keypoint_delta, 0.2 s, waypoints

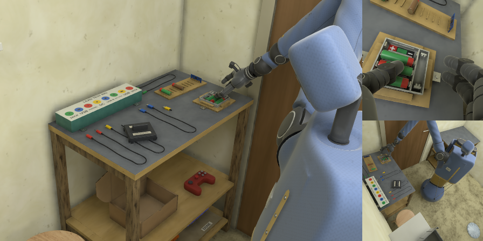R 239 797 1688, -51 69 52, 49 -27 83, 68, tips 0 -44 176, 15 46 178, -15 46 178. Base. Camera 858, 3 50 87, 100 -6 0

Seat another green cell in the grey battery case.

R491494499488513481530488535t500474501i500515500m500514500 B500500500
